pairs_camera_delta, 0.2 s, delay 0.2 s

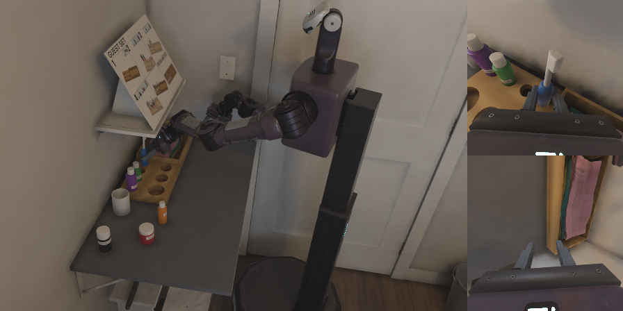R -119 -133 1996, -57 53 62, -81 -50 -31, 45. L -382 1 1840, -79 61 10, -34 -56 76, 27. Base. Camera 1160, 7 -82 -57

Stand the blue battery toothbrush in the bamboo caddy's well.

R: position x=+0 y=+0 z=+0 | L: position x=-1 y=-1 z=-1 rotation rx=-0.7 ry=+7.3 rz=+5.1 grip=-4 | base forward=+0 left=+0 turn_left=+0.0
